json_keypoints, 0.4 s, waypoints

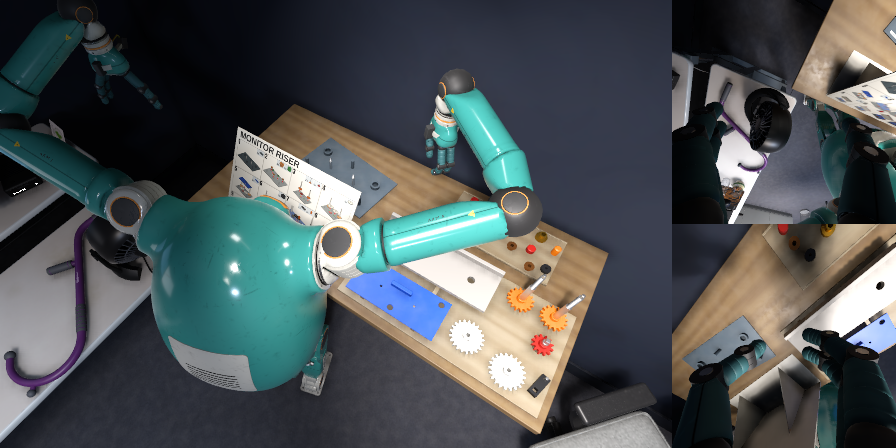R 398 -390 1103, 1 1 -100, -87 -49 -1, 40, tips 0 -29 146, 12 28 147, -12 28 147. L 332 410 1216, -1 -1 -100, 0 -100 1, 126, tips 0 75 145, 12 -74 147, -12 -74 147. Base. Camera -321 -328 1876, 51 16 -84, 24 -97 -3
{"right": {"points": [397.3, -391.3, 1223.2, 424.0, -375.4, 1103.5, 371.9, -404.9, 1102.9], "thumb": [0.0, -28.9, 145.7], "index": [11.5, 28.1, 146.7], "middle": [-11.5, 28.1, 146.7]}, "left": {"points": [333.0, 410.5, 1335.8, 332.0, 336.7, 1216.3, 332.1, 482.8, 1215.4], "thumb": [0.0, 75.1, 145.4], "index": [11.5, -74.0, 146.6], "middle": [-11.5, -74.0, 146.6]}, "base": [0.0, 0.0, 0.000]}

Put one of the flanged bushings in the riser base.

{"right": {"points": [374.1, -459.1, 1199.7, 393.9, -448.6, 1079.7, 355.2, -469.3, 1079.6], "thumb": [0.0, -17.4, 142.9], "index": [11.5, 19.3, 144.6], "middle": [-11.5, 19.2, 144.6]}, "base": [-0.1, -0.1, 0.000]}
